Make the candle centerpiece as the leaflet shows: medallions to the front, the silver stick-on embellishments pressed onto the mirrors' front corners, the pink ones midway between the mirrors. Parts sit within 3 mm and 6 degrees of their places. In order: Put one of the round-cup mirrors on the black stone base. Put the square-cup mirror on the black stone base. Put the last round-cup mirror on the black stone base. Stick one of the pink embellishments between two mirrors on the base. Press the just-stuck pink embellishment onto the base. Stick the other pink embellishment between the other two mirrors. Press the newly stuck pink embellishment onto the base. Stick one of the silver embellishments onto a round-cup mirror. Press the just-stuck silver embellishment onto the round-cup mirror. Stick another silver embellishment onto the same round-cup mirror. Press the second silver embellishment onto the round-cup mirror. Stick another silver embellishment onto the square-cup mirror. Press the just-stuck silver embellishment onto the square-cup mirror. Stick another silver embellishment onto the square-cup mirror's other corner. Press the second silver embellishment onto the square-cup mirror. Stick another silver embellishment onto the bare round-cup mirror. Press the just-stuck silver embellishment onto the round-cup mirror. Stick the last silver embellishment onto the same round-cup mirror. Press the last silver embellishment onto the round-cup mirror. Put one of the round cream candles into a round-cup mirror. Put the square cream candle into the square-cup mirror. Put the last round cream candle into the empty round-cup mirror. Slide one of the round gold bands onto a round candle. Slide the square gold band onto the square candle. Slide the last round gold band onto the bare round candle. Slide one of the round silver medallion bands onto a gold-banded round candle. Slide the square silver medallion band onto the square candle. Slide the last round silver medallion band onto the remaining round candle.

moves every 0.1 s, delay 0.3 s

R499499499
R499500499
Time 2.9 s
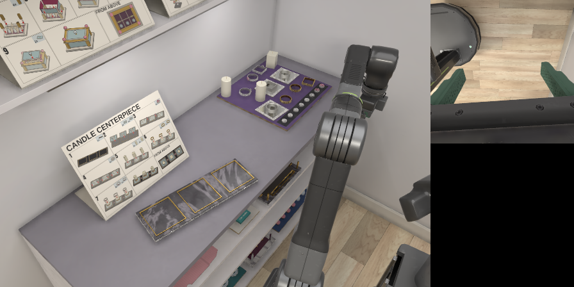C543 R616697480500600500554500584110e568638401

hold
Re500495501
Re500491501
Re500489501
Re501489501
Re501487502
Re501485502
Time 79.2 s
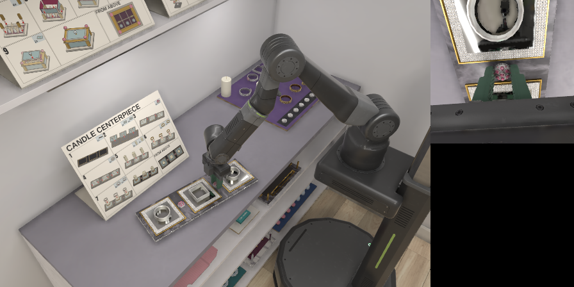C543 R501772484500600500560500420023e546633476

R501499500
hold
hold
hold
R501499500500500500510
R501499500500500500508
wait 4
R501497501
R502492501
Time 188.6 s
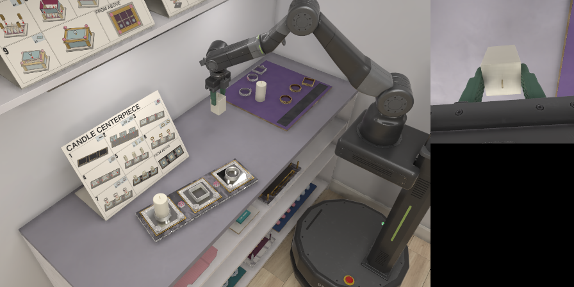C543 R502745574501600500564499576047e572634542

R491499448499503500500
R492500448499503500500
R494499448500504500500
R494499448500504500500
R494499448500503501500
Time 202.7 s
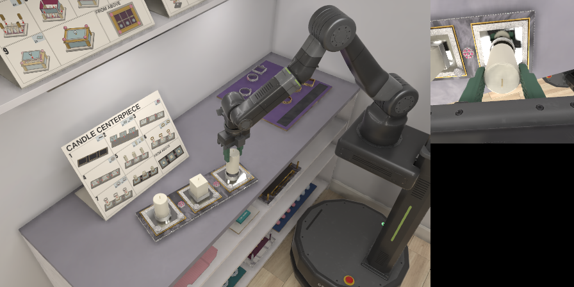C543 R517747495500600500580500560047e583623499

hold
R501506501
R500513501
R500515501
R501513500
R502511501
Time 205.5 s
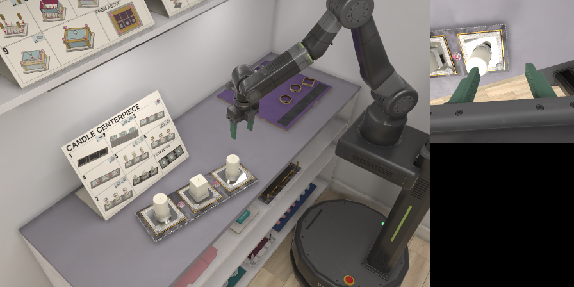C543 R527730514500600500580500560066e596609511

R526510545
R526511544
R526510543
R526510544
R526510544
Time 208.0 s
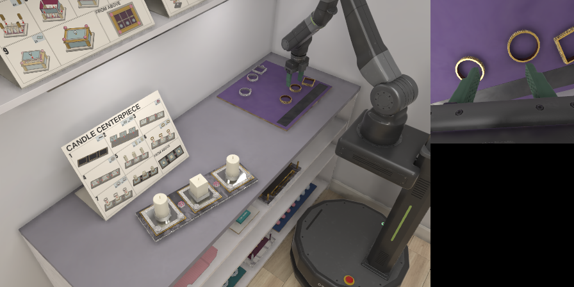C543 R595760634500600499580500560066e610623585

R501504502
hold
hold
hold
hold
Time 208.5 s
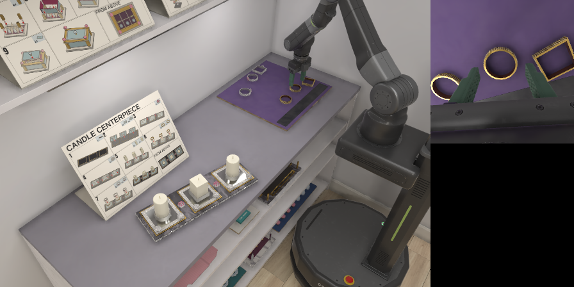C543 R599766642500600500580500560066e611629593

R500499497
hold
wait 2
R499505499
R499512499
R499514499
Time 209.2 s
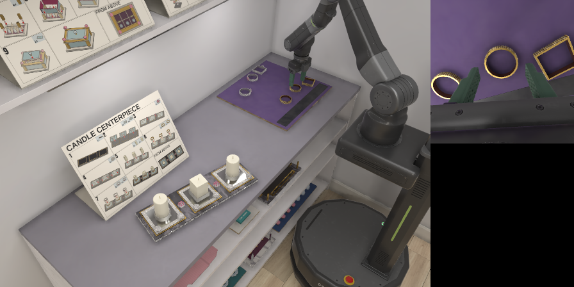C543 R599766642500600500580500560066e611629593

R500513499
R500510499
R500506499
R500503499
hold
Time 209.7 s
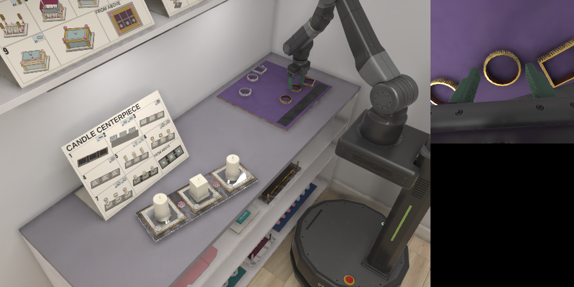C543 R599772642500600500580500560066e609634596

hold
hold
R500499499500500500478
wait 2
R501499499
hold
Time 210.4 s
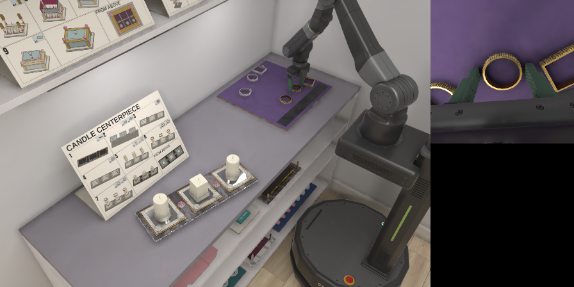C543 R598773642500600500580500560066e609634596

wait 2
R500498499
R499493497
R497486494
R490483486
R480485473
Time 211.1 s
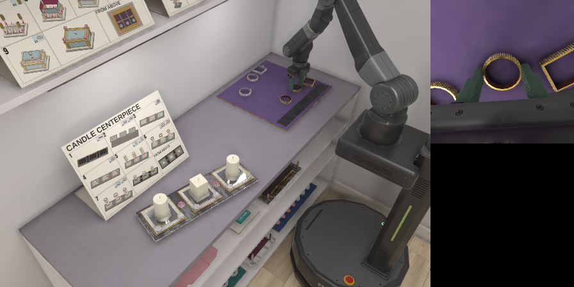C543 R598773642500600500580500560054e609633596

R473488463
R470489459
R469491458500500501500
R469492458
R469492458
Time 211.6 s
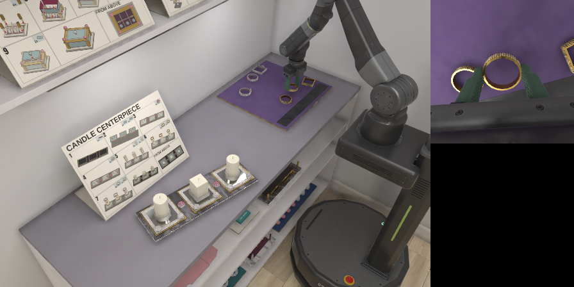C543 R589766629500600500580500560054e603626583

R469492458
R469492458
R470492458
R470492458
R469492458
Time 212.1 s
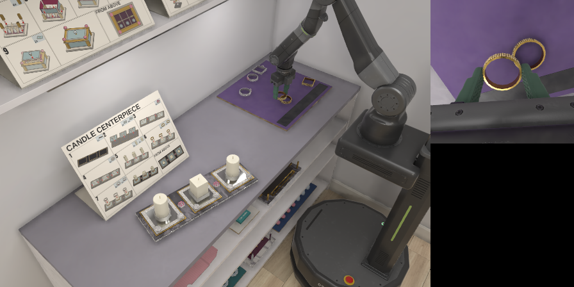C543 R571761605500600500580500560054e595621566

R469492459
R470492459
R470492459
R470492459
R470492458
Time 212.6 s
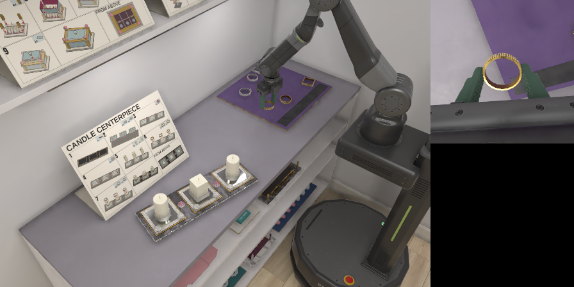C543 R554757582500600500580500560054e588618549

R470492458
R470492459
R470492459
R470492459
R470492459
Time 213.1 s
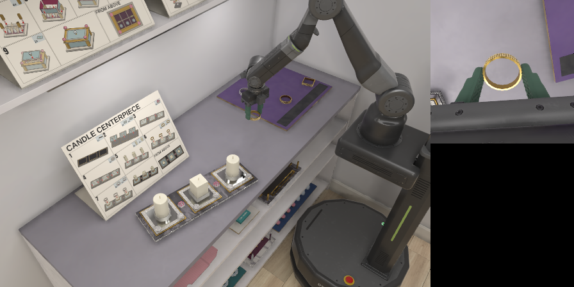C543 R537753559500600500580500560054e584618533

R470492459
R470492459
R470492459
R470492460
R470492460
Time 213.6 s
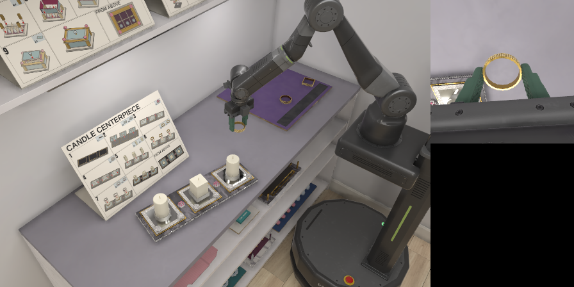C543 R519749536500600500580500560054e580622520

R470492459
R471492459
R470491459
R470491459
R470492459
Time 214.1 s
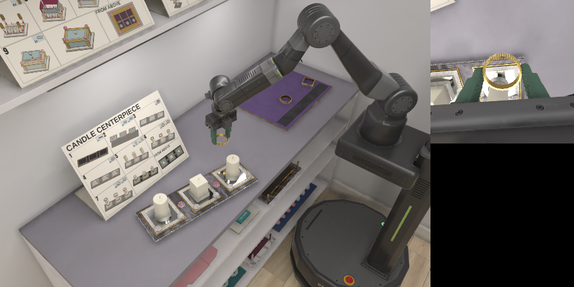C543 R504745515500600500580500560054e576628510

R470493459
R470493459
R471494460
R472496462
R477500468
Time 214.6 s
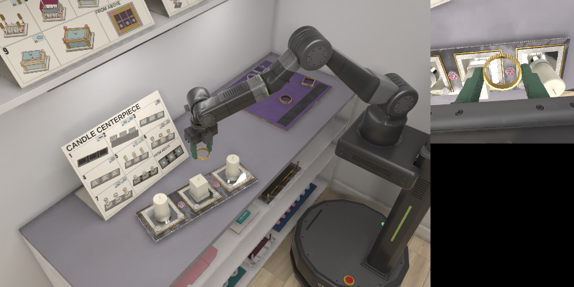C543 R485741489500600500580500560054e567644496

R485504478
R492505488
R498502495
hold
hold
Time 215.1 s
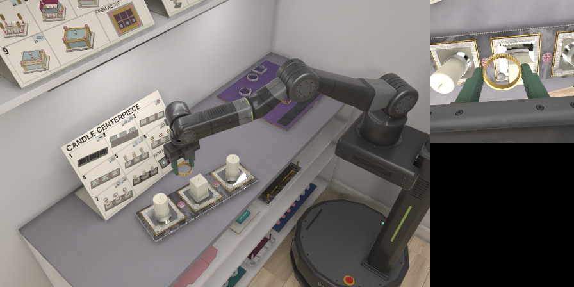C543 R472741472500600500580500560054e561662488

hold
hold
R501499501
R502498502
R502498502
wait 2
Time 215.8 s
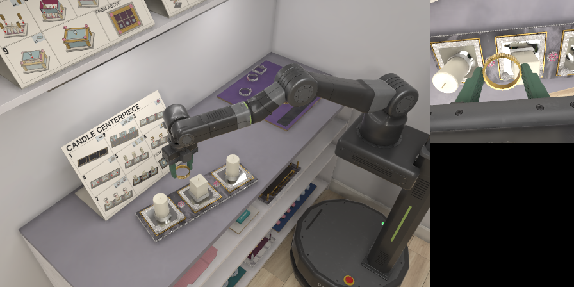C543 R472742472500600500580500560054e561662488

B500501500
B500509500
B499523500
B499537501
B498546501
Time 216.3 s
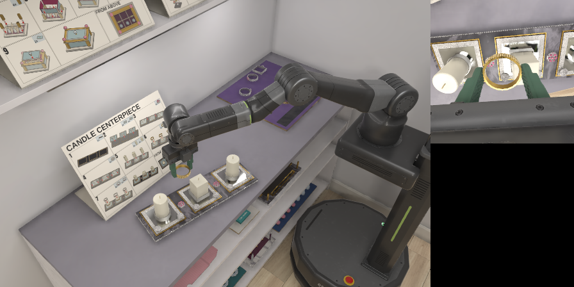C543 R471741471500600500580500560054e560662487

B498547501
B499541500
B499530500
B499516500
hold
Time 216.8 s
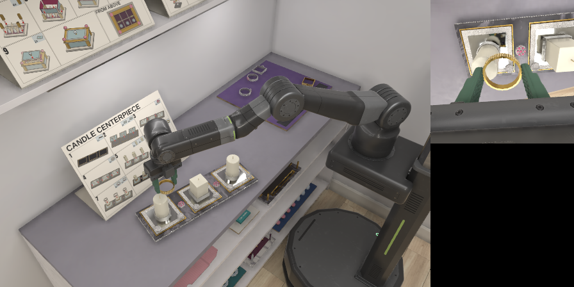C543 R457742452500600500580500560054e547662468

hold
hold
hold
hold
hold
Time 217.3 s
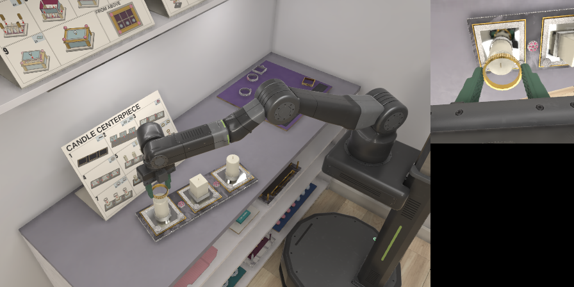C543 R455741450500600500580500560054e544662465

hold
R501505500
R500512499
R500513499
R501510500
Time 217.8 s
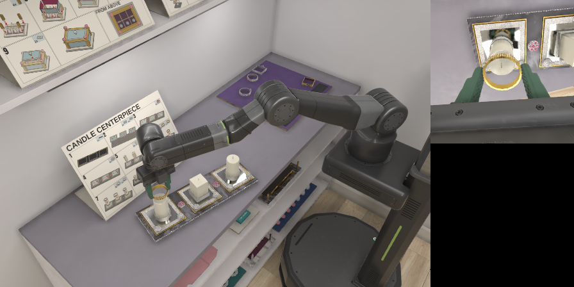C543 R455743449500600500580500560054e544663465

R502506501
R502504501
R502504500
R502504500
R501502500
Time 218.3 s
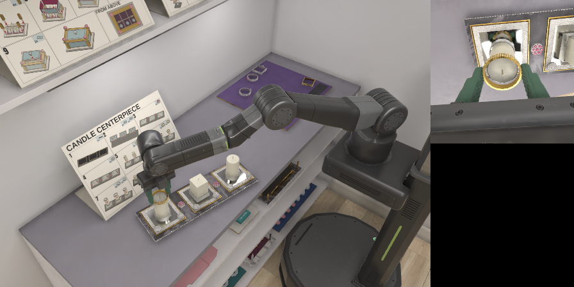C543 R454748449500600500580500560054e543665465

R501500500
hold
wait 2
R502506500
R502514500
R501521500
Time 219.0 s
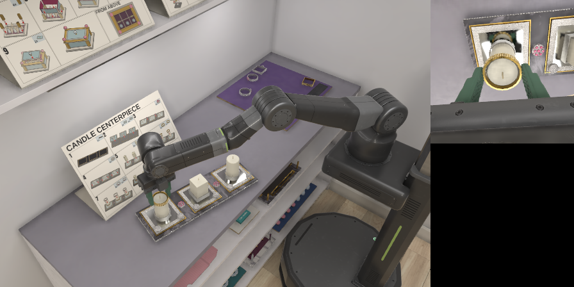C543 R454750449500600500580500560054e543666465

R501524500
R502523500
R502519500
R501513501
R501509501
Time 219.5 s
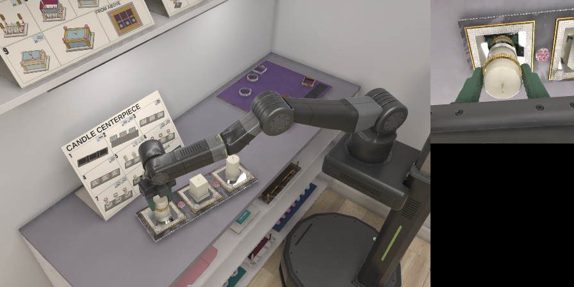C543 R454760449500600500580500560054e541673464

R501504500
hold
R502499500
hold
hold
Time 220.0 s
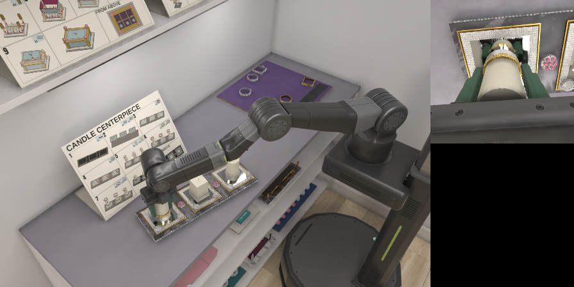C543 R454766449500600500580500560054e541676464

R501499500500500500512
hold
hold
hold
hold
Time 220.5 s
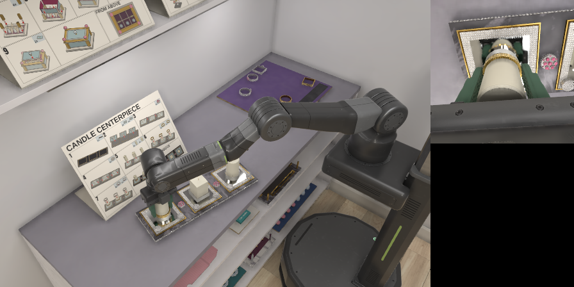C543 R454766449500600500580500560054e541675464

hold
R502497500
R502488500
R501476500
R501462501
R502452502
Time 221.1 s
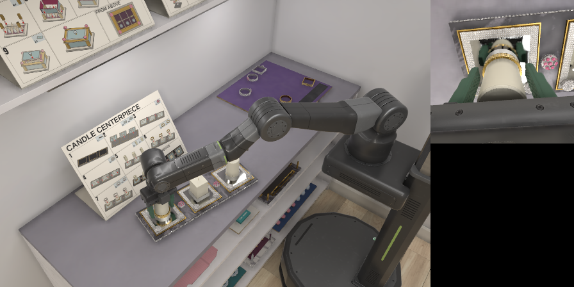C543 R455765449500600500580500560066e541674464

R506447505
R511449510500499500500
R519458521
R527469532500498500500
R532482539500497500500
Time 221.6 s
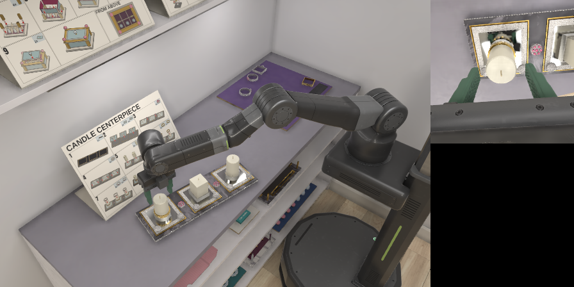C543 R456742450500600500580500560066e546657466

R534492542500497499500
R535499542500498499500
R535501542500498500500
R536502542501497500500
R536503542501497500500
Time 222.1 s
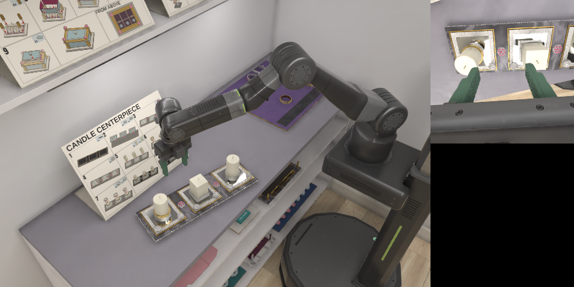C543 R471731470500600500577500564066e557632478

R535503542500497500500
R535503543500497499500
R535503543500497499500
R535503542500498500500
R535503542501498500500
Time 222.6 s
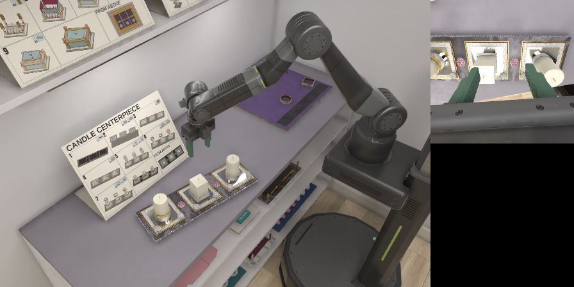C543 R490733494499600499573501568066e566619490

R535504542501497500500
R535504542500497500500
R536503543500497500500
R536503543501497499500
R535503542501497499500
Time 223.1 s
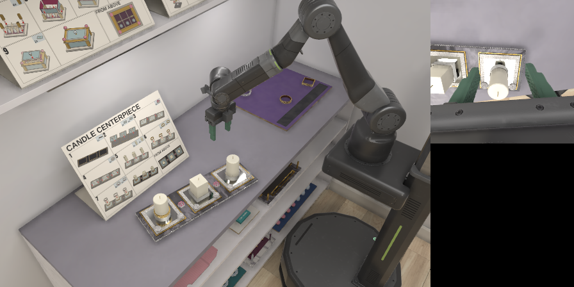C543 R509736517499600500570501572066e574612502

R535503542500497500500
R535503542500497500500
R535503542501497500500
R535504542501497500500
R535504543501497500500
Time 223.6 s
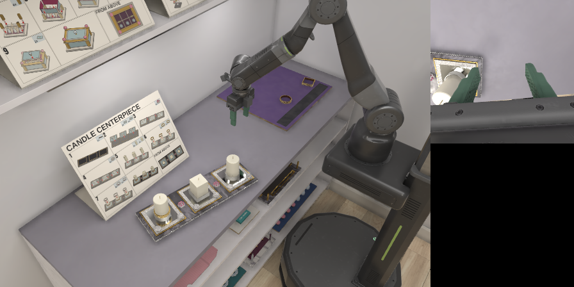C543 R526738539500600499566501575066e580608512

R535504542500497500500
R535503542500497500500
R535503542501497499500
R535504542501497499500
R535504542501496500500
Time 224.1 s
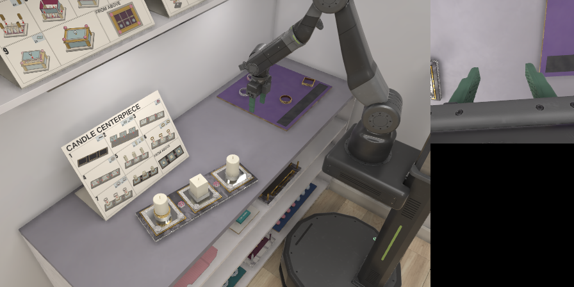C543 R546740565499600499561501579066e588607529

R535503542501497500500
R535503542501497500500
R534504542500497499500
R534504542500497499500
R534504541501497500500
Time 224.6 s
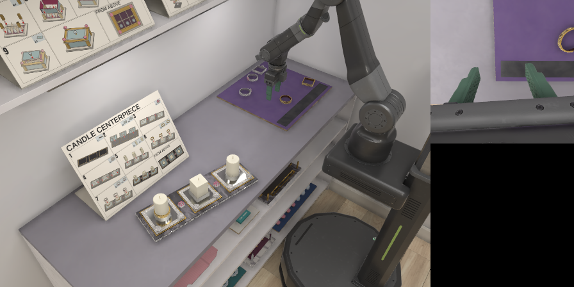C543 R565742589499600500556501583066e595609544

R535503541501497500500
R535503542
R534504542501498500500
R534504541501497500500
R534503541500497499500
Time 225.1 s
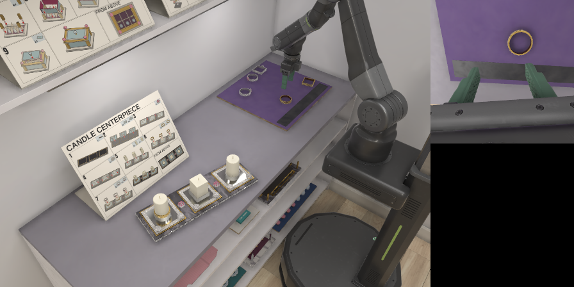C543 R584745613499600499551501586066e603615559

R534504541500497499500
R534506541501497500500
R533510540501498500500
R531516538501498500500
R526525532501498500500
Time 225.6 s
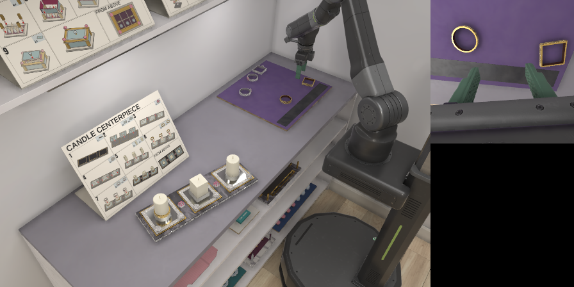C543 R603748637500600499546501589066e612624575

R521531524501498499500
R512530513
R504523504
R500512499
R500503498
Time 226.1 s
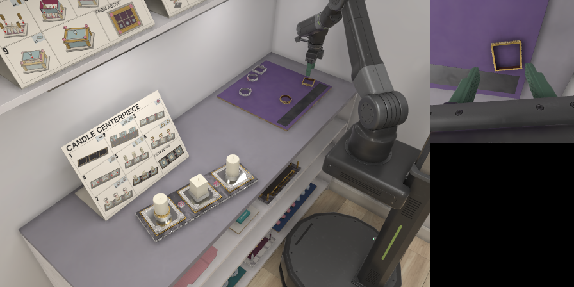C543 R617761655500600499542500591066e618639589

hold
hold
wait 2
R499499498
hold
hold
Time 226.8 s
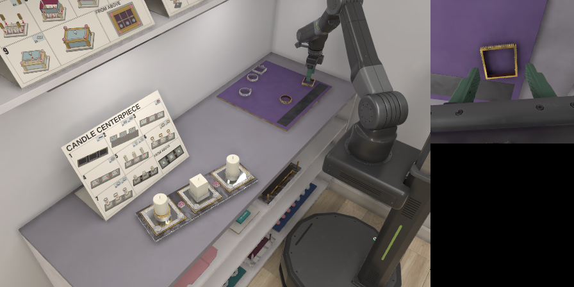C543 R618766655500600500542500591066e617641590

hold
R499505498500499500500
R499511498
R499514498
R499513498
R500509498
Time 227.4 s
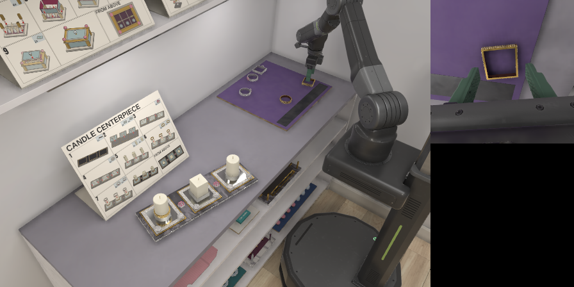C543 R617767655500600500541500591066e617642591

R500506499
hold
hold
hold
R500499498500500501478
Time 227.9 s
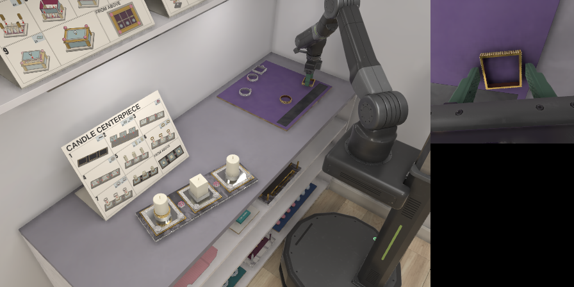C543 R617773655500600500541500591066e616645592

hold
R501499499
hold
hold
hold
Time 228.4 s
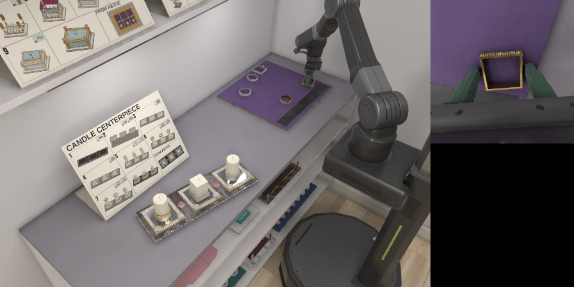C543 R617773655499600500541500591061e617645593

hold
R500498499
R498493497
R496485494
R490482485
R480484472500501500500
R473488461500503499500
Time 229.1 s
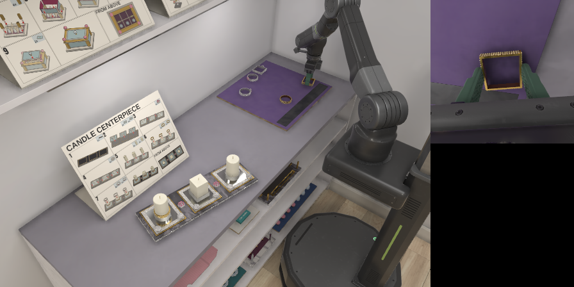C543 R617771654499600500541500591053e617645592

R470489457500503500500
R469490456500503500500
R469491456499503500500
R469492456499503500500
R469492457500503501500
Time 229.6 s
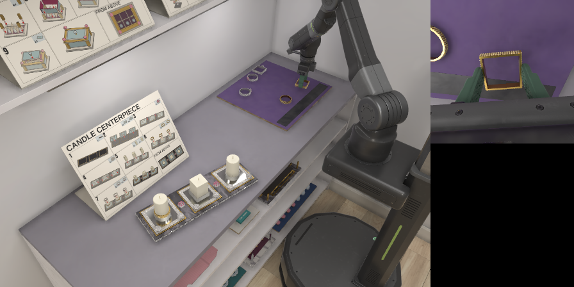C543 R602764634500600501545499589053e607630579

R469491456500503501500
R469491456499503500500
R469492456499504500500
R469492456500504500500
R469492456500503500500
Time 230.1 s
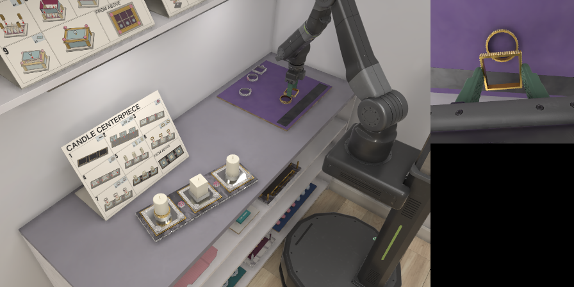C543 R585759610500600500551500586053e597621564

R469491457500503501500
R469491457500504501500
R470492456499504500500
R469492457499503500500
R469492457499503501500
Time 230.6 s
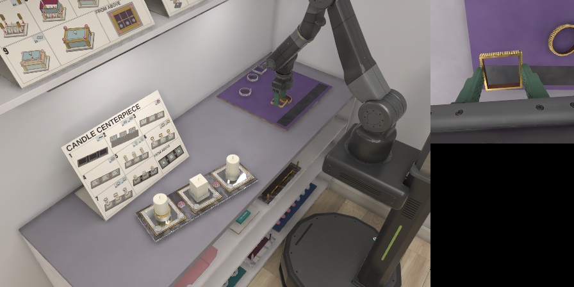C543 R567755586500600501557500582053e588615546

R470492457500504501500
R470492457500504500500
R469492457499504500500
R469492457499504501500
R470491457499503501500
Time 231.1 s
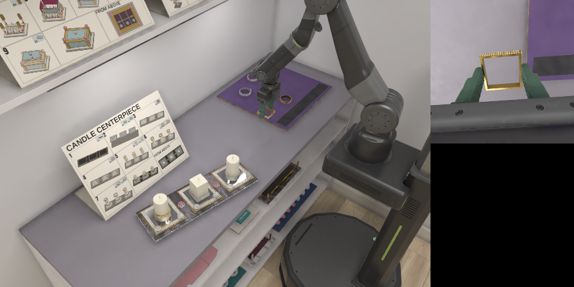C543 R550751562500600501563499578053e581611529

R470491457500503500500
R469492458500504500500
R469492457499504501500
R470491457499503501500
R470491458499503500500
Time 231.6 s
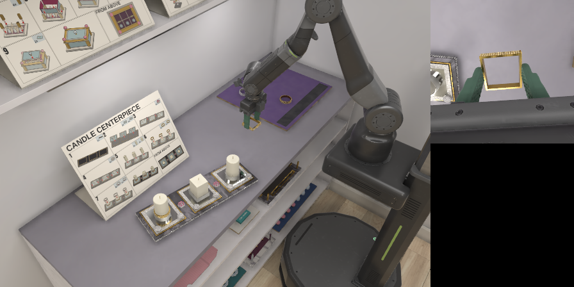C543 R535747540500600501568499574053e578610516

R470492458500504500500
R470492457500504500500
R470492457499503501500
R470492458499503501500
R470492458500503500500
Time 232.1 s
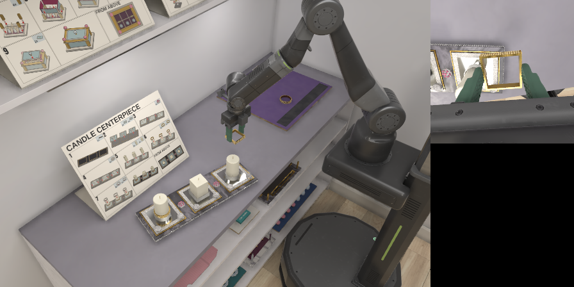C543 R517743516500600501573499569053e574612501

R470492458500503500500
R470492458499503501500
R470494458499503501500
R471499459500503500500
R473506461500502500500
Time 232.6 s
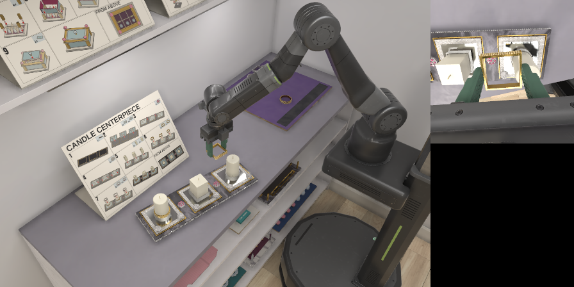C543 R500739492500600501577499564053e569617489

R480512470499502501500
R489517484
R497514495
R500506499
R501500500
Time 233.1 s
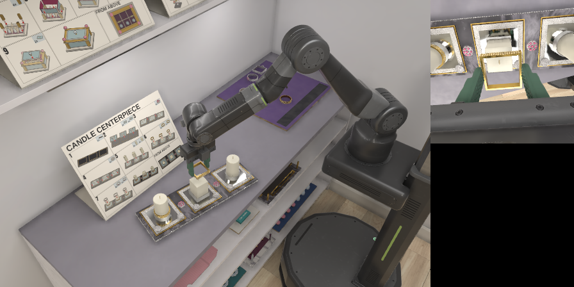C543 R486742472500600500580500560053e561627478

hold
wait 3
R503499502
hold
hold
hold
